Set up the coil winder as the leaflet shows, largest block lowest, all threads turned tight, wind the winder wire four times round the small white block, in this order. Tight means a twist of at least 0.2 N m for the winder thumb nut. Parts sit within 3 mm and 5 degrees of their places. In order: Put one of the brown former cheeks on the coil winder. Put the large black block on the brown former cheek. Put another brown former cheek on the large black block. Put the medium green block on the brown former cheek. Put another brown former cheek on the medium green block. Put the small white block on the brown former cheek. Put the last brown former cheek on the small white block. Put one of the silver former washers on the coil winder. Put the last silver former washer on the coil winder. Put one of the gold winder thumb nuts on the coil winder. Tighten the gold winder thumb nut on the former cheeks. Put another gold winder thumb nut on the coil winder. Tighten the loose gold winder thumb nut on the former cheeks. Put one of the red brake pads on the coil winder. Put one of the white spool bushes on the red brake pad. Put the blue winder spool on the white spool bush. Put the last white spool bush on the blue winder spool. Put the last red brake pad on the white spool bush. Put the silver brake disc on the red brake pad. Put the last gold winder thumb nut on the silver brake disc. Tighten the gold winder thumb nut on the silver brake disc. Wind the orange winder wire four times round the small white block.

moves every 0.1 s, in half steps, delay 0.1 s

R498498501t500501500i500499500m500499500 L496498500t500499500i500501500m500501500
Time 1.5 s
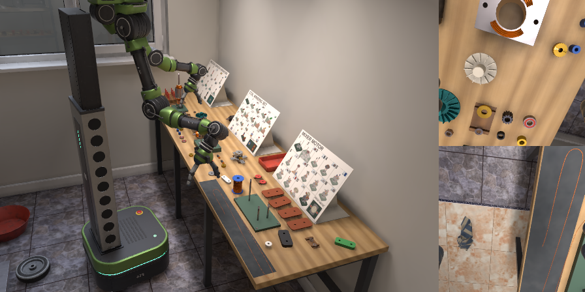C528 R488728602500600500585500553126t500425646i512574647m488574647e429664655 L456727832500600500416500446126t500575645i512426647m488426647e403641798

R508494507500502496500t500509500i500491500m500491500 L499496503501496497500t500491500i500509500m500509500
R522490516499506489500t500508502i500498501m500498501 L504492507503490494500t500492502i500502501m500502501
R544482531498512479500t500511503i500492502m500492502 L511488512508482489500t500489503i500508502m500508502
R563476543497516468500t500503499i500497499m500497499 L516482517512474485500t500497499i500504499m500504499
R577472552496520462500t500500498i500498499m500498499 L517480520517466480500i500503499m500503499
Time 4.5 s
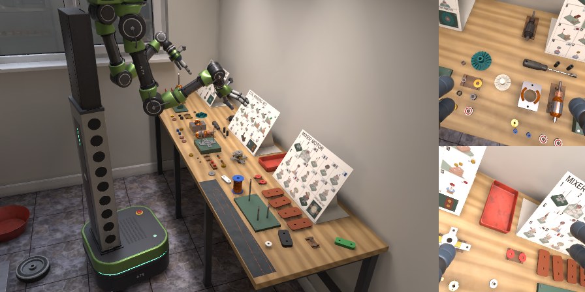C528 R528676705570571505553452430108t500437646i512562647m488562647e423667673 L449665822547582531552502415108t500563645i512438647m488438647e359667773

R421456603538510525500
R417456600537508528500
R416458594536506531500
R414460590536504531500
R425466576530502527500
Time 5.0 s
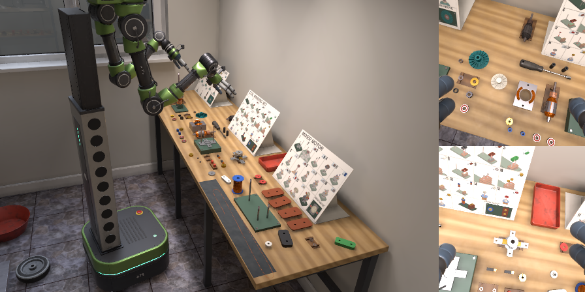C528 R512668726558579520553482417108t500437646i512562647m488562647e421667675 L448664821548582531553500415108t500563645i512438647m488438647e358667772

R439474559525502521500
R459482537
R477490521508500507500
hold
hold
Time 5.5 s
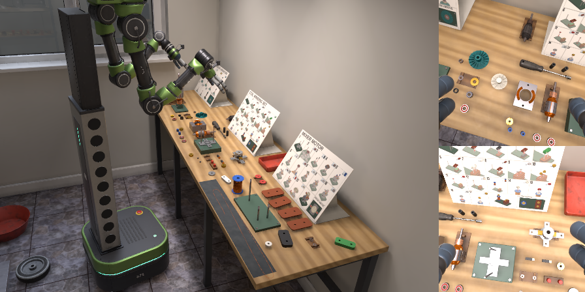C528 R501664736549582530553499415108t500437646i512562647m488562647e419667675 L448664821548582531553500415108t500563645i512438647m488438647e358667772

hold
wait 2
R498498496
R495498496 L495496498
hold
R496498497
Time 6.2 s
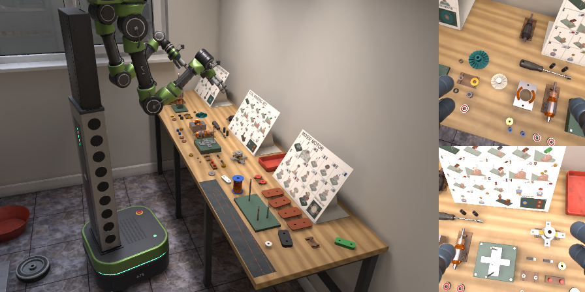C528 R501663736548582530553500415108t500437646i512562647m488562647e419667675 L448663821548582531553500415108t500563645i512438647m488438647e358667772

hold
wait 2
B500496499
B501490498
B502482496
L503498492 B502475495
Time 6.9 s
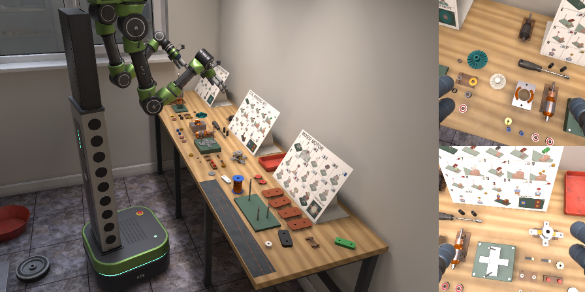C528 R502663735549582530553499415108t500437646i512562647m488562647e420667674 L449663819549582530553500415108t500563645i512438647m488438647e359667771

B502468493
B503461492
B504455491
B504450490
B504445488
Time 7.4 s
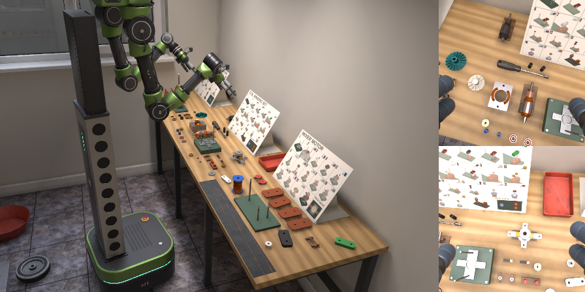C528 R515663714549582529551500414108t500437646i512562647m488562647e430667658 L464663801549582529551500414108t500563645i512438647m488438647e371667757

B504440487
B505436487
B505434486
B505431485
B505429485
